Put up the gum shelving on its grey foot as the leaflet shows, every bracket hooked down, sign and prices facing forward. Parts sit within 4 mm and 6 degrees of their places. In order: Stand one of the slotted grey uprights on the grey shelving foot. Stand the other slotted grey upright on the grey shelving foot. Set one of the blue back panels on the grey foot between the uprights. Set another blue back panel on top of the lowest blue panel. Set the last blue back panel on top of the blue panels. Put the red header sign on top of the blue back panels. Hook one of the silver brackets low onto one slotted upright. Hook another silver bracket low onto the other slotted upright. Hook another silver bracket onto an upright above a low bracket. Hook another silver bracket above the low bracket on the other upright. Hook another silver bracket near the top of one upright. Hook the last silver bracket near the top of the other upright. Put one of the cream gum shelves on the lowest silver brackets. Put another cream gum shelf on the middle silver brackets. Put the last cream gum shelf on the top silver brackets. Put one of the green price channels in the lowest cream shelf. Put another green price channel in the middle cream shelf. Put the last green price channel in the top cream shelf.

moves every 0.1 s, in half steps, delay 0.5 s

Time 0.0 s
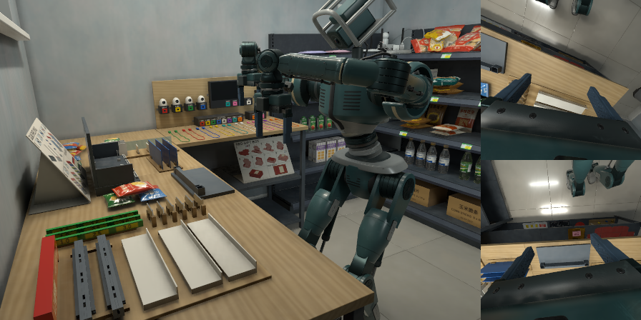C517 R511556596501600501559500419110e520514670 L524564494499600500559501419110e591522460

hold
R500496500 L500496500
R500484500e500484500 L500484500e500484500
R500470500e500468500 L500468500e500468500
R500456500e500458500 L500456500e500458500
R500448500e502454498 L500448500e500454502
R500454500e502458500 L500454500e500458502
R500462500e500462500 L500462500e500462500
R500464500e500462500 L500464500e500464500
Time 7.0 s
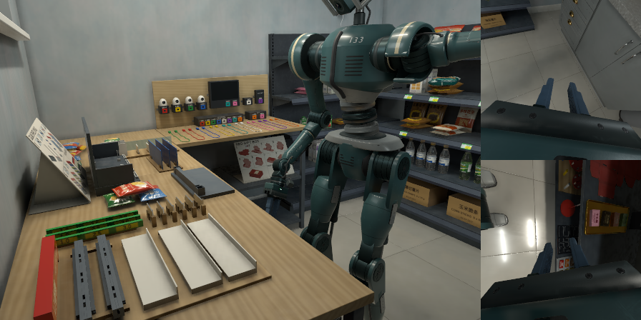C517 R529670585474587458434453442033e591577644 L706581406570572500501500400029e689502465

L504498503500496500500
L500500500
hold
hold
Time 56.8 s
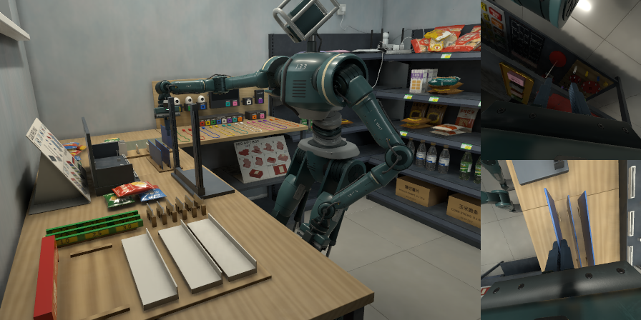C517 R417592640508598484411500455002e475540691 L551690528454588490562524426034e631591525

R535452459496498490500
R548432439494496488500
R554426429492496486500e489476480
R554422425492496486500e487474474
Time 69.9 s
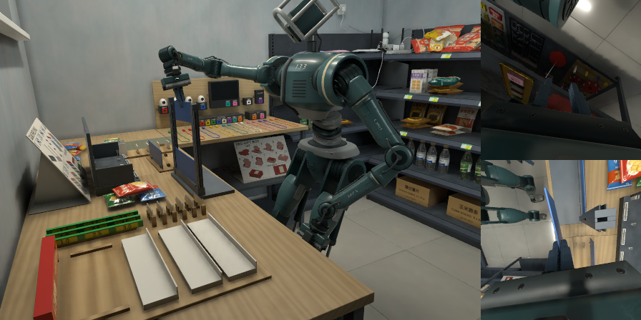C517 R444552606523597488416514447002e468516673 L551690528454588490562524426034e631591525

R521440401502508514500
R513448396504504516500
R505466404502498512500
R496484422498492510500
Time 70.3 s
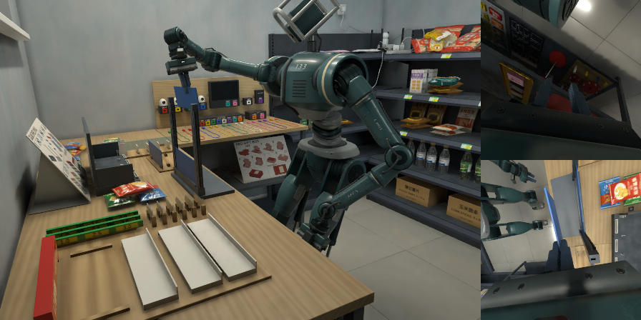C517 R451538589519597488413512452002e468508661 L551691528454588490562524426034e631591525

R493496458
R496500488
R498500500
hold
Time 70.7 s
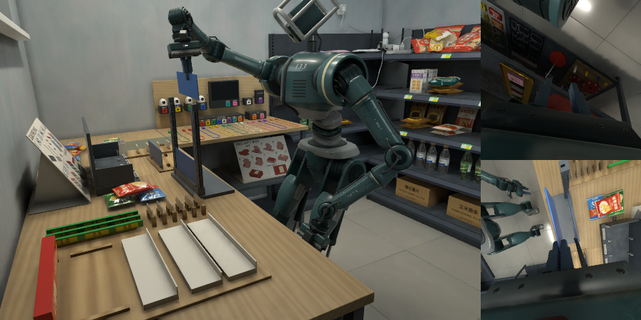C517 R455525568510599490409505458002e474498639 L551690528454588490562524426034e631591525

R496502498
R484508492
R474516487
R480522489
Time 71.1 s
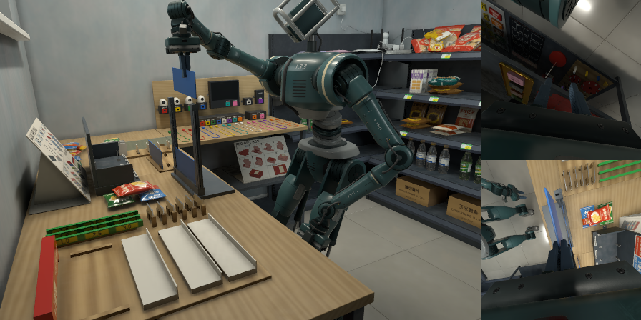C517 R455523557506599489411500455002e479496627 L551690529454588490562524426034e631591525

R492522496
R500516498
R502508494
R502506494
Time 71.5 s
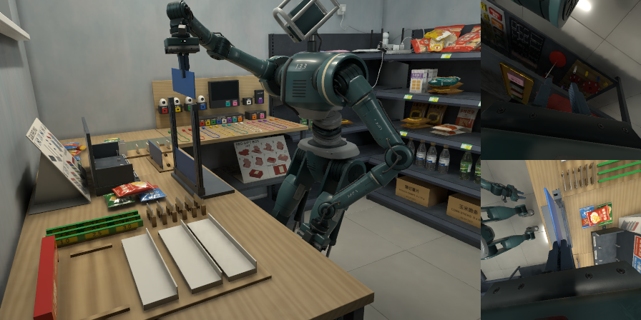C517 R452524556506599489411500455002e480498624 L551690528454588490562524426034e631591525

R502506496
R500508500496500498500
R500510504494500498500
R498512506494500498500
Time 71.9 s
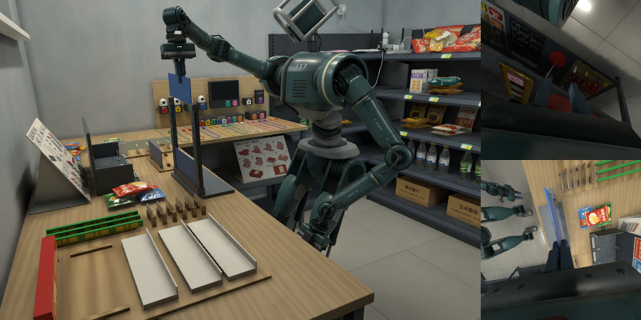C517 R451528554506599489411500455002e479499623 L551690528454588490562524426034e631591525

R498514506496500498500
R498518504498500498500
R498520502
R500514500
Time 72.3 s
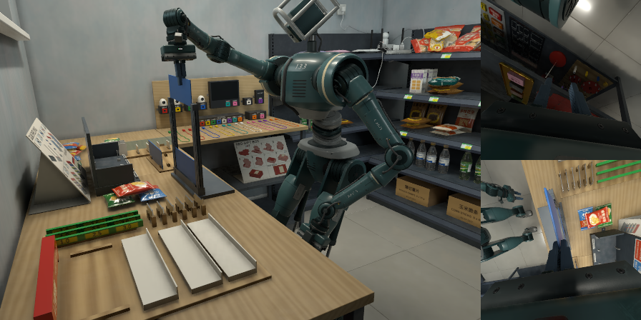C517 R451530554507599487411500455002e478501625 L551691528454588490562524426034e631591525

R500506500
hold
hold
R500528500
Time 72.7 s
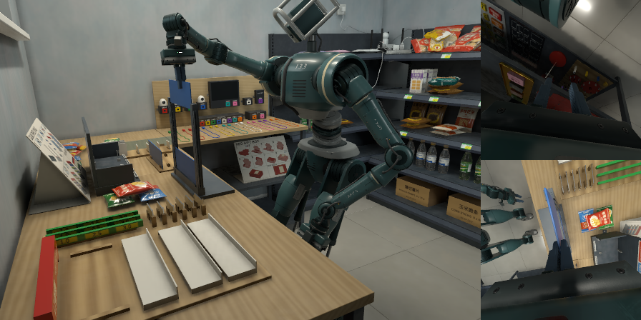C517 R451534555508598485411500455002e476503628 L551690528454588490562524426034e631591525

R500558500
R498578500
R498580500
R500584500
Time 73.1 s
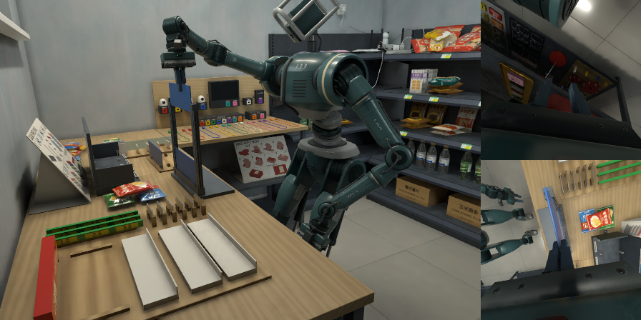C517 R451535555508599485411500455002e475503629 L551690528454588490562524426034e631591525

R500582500
R498582500
R498580500
R500574500
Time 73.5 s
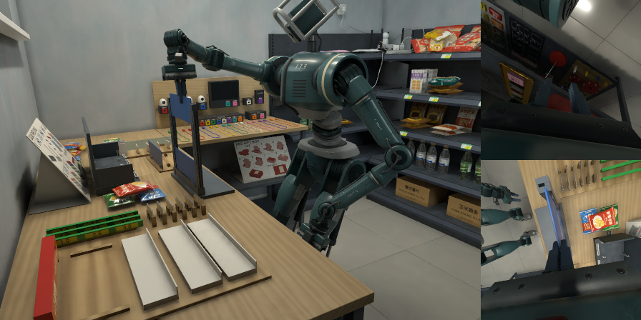C517 R451548555508599485411500455002e473508631 L551690528454588490562524426034e631591525

R500562500
R500542502
R500526500
R500512500
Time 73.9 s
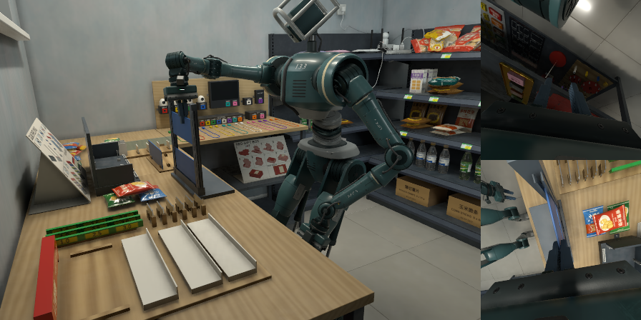C517 R451566555508599485411500455002e470517634 L551690528454588490562524426034e631591525

hold
hold
R498502500500500500515
hold
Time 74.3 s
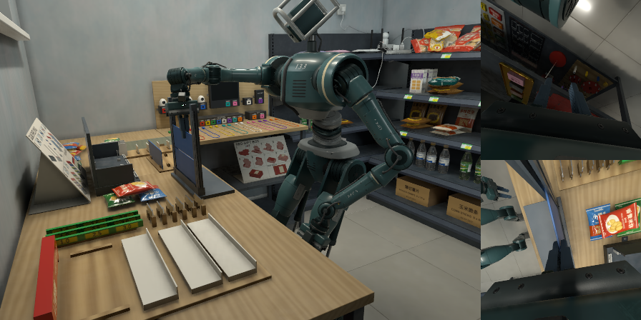C517 R451578555508598485411500455002e468524635 L551690528454588490562524426034e631591525

hold
hold
hold
hold
hold
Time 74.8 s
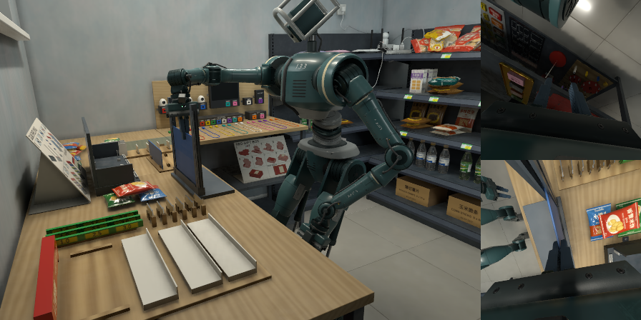C517 R451578555508598485411500455005e469525635 L551691528454588490562524426034e631591525

R500462500e502474496
R494430500500500500507
R464428505498502504500
R428454510496504508500
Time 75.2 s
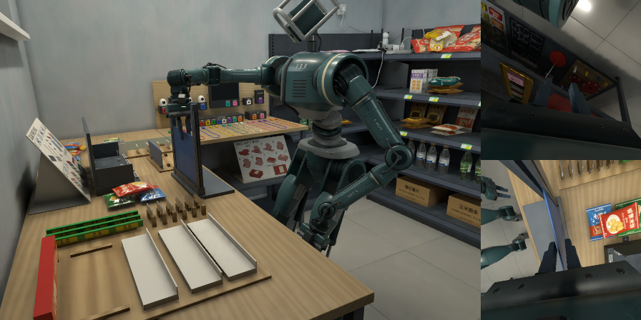C517 R451579555508598485411500455017e468525635 L551690528454588490562524426034e631591525

R395486517494506510500
R381512523494506512500
R381530535494506514500
R385538547496504514500
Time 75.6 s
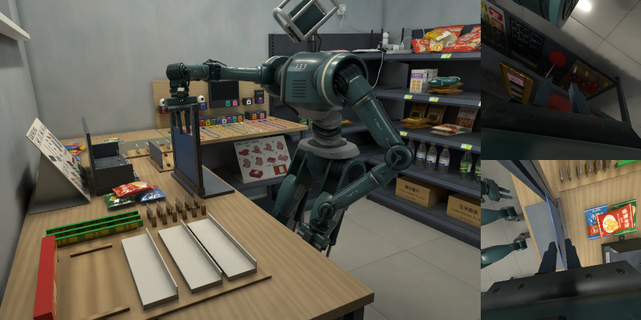C517 R450571555508598485411500455020e469520634 L551690528454588490562524426034e631591525

R398544567498502512500
R414546582
R433550598500500500500
R451550607502498496500
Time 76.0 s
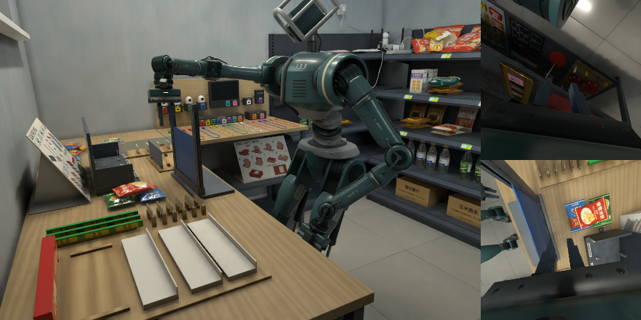C517 R430566558501598481409492458024e470519632 L551690528454588490562524426034e631591525

R467548613502496494500
R479546617504496490500
R489544620504496490500
R495544620504496490500
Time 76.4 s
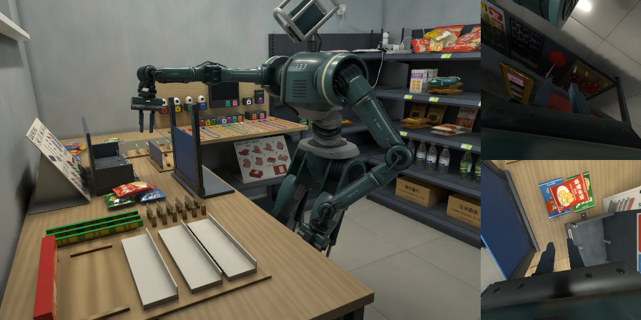C517 R408575572493597479409485460024e469524633 L551691528454588490562524426034e631591525

R501542620504496490500
R505542618504498490500
R505534600504498492500
R504526576
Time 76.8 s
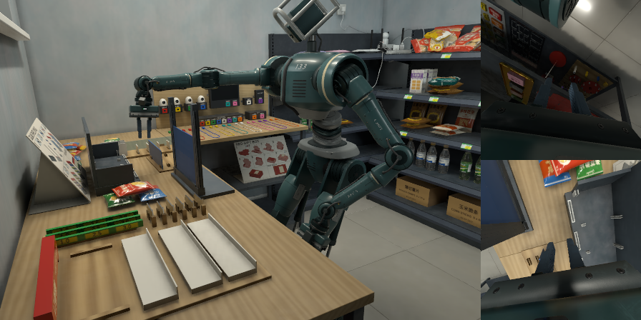C517 R401585596498598480410490458024e466530646 L551690528454588490562524426034e631591525

R503512540502498498500
R502504514
hold
hold
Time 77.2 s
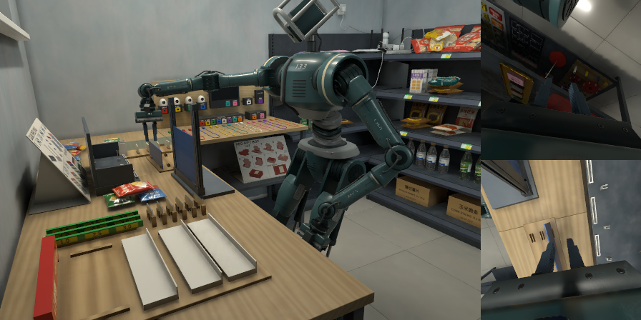C517 R401595622505598483410497456024e466534662 L551690528454588490562524426034e631591525

R500522498
R500546498500500502500
R500556498498500504500
R500548500
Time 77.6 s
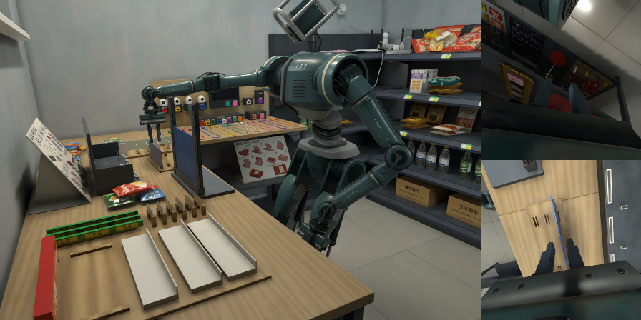C517 R402598633508598484411500454024e467536668 L551690528454588490562524426034e631591525

R502528502
hold
R502500502
hold
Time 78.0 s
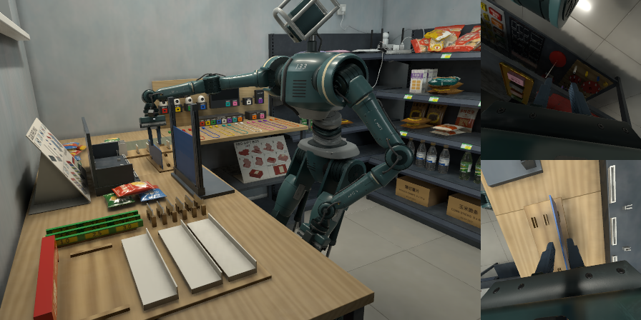C517 R402604632507599484411499454024e467539668 L551691528454588490562524426034e631591525

R500500500500500500476
hold
hold
hold
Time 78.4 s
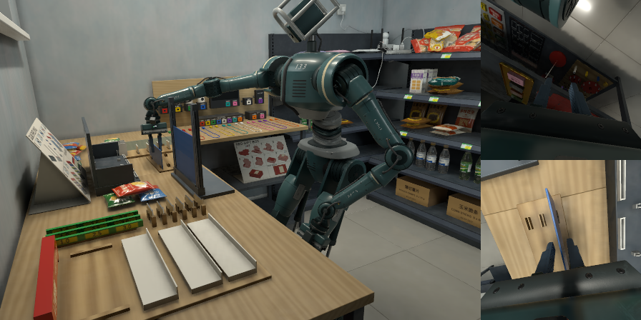C517 R402609633506598484411498454024e467541668 L551690528454588490562524426034e631591525

hold
hold
hold
hold
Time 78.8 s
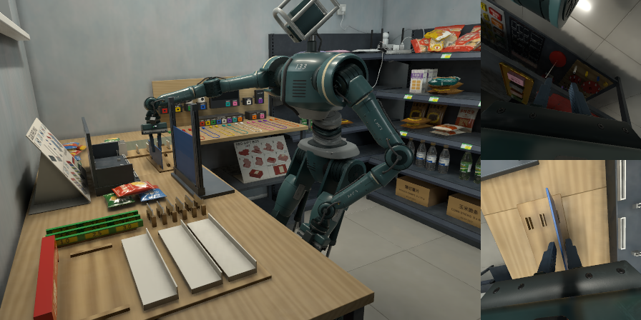C517 R402609633506598484411498454015e467541668 L551691528454588490562524426034e631591525

R500482500
R502462500
R500444502
R504434500
R522418495502496496500
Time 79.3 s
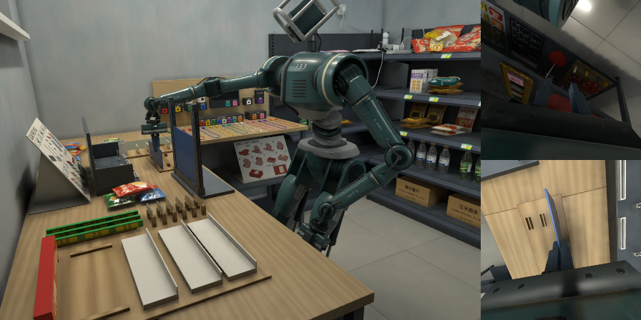C517 R402609633506598484411498455002e467541668 L551690528454588490562524426034e631591525

R544406491504490492500
R568404484506486490500e509450534
R585410478506484488500
R591414470506486488500
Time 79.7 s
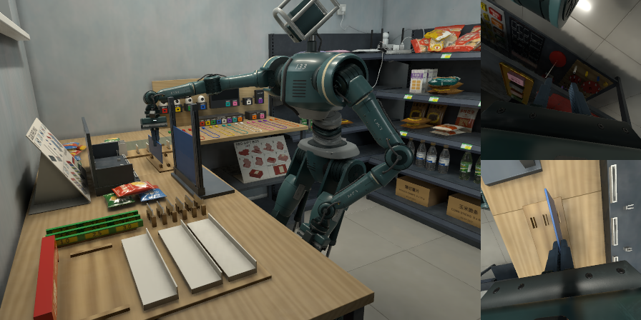C517 R402599633506598484411498455002e467536672 L551690528454588490562524426034e631591525

R589414462504488488500
R581416450
R576418438500498494500
R570420428498502494500
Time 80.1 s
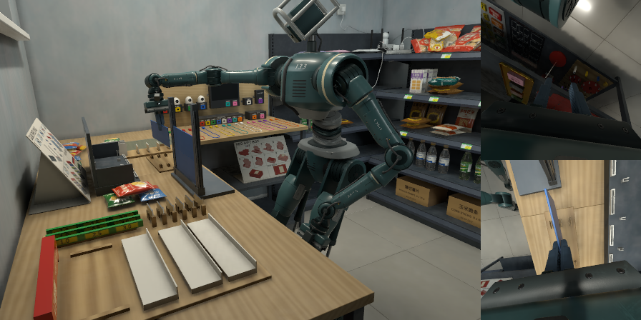C517 R415579629513598488415505447002e469526679 L551691528454588490562524426034e631591525

R564422422498506496500
R558424416498508500500e495460454
R552426411498508502500e498456444
R547430407498510502500e500456434
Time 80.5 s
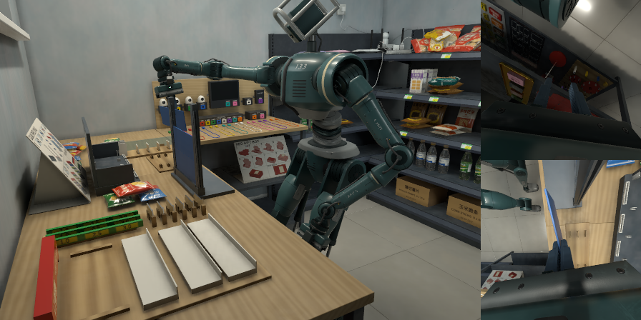C517 R433561619520598491419511443002e470520680 L551690528454588490562524426034e631591525

R543430403500514504500
R539432399502514508500
R533438397504512510500
R525446393504510510500
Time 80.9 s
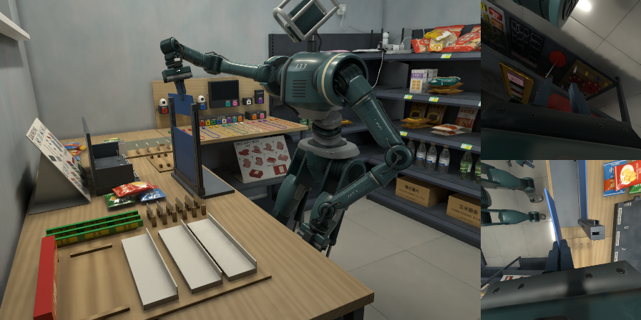C517 R445545601520597489416511447002e469512671 L551690528454588490562524426034e631591525

R515454388504506512500
R507470400500500512500
R498486418498494510500
R493496454
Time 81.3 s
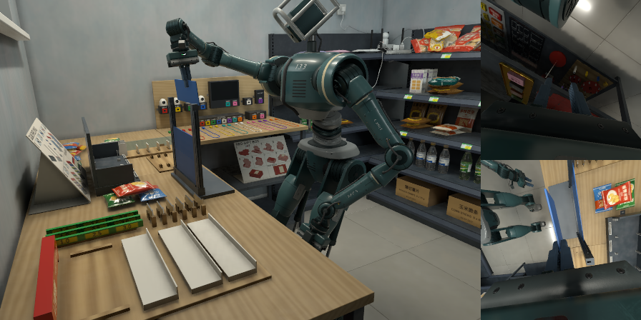C517 R453532582515598488411508454002e470504657 L551690528454588490562524426034e631591525

hold
hold
hold
R486508494500498500500
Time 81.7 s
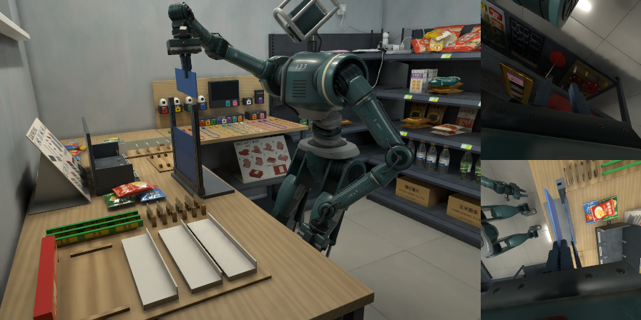C517 R455524558506599489410501456002e479496628 L551691528454588490562524426034e631591525

R474516487
R480522489
R492520496500500502500
R500516498
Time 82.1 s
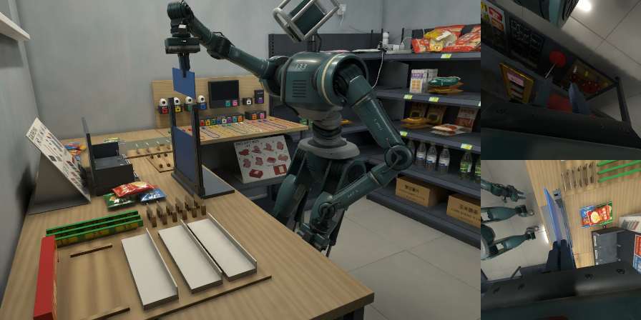C517 R454523557506599489410500456002e480496626 L551690529454588490562524426034e631591525

R502510494
R502508494498500500500
R502506496
R502506500496500498500
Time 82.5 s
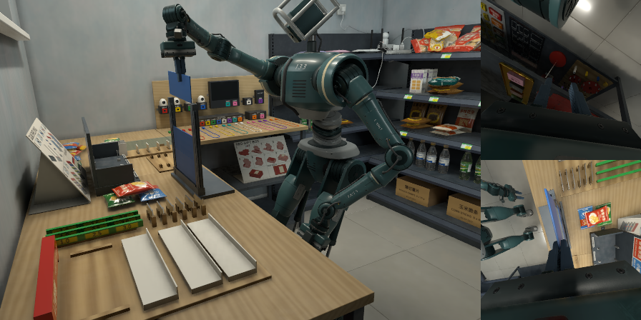C517 R451527554506599489411500455002e480498623 L551691528454588490562524426034e631591525

R500508502494500496500
R498512504494500496500
R496516506496500498500
R498520506
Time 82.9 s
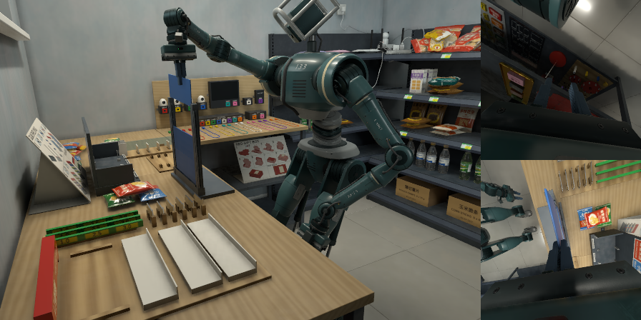C517 R451530554505599488411499455002e479499624 L551691528454588490562524426034e631591525

R498520504
R500514502
R500506500
hold
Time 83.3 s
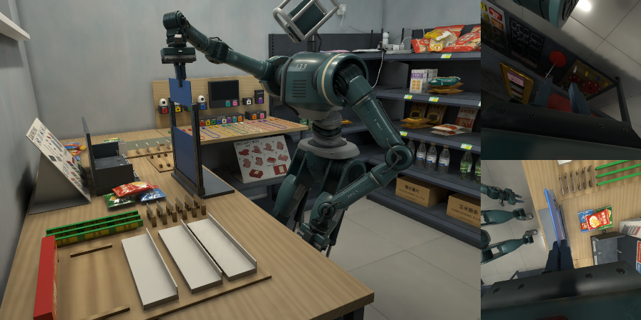C517 R451532554508599485411500455002e477501627 L551690528454588490562524426034e631591525

hold
R500524500
R498552500
R498568500
